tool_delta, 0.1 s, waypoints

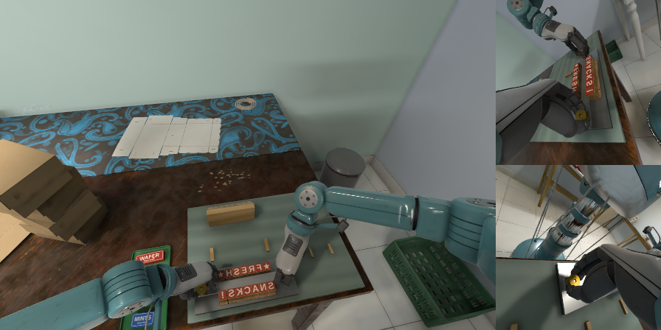R 102 621 219, 0 100 0, -55 0 -83, 19, tips 14 29 124, 24 63 125, 6 63 125. L -115 623 178, -1 100 0, -78 -1 -62, 19, tips 16 -30 124, 24 -63 125, 6 -65 125. Base. Camera 1421, 0 72 70, 100 0 0

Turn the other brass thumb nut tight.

R501499500500500569486t502512497i499496498m500496498 L498500500500501569485t500488496i499505498m500505498 B500500500
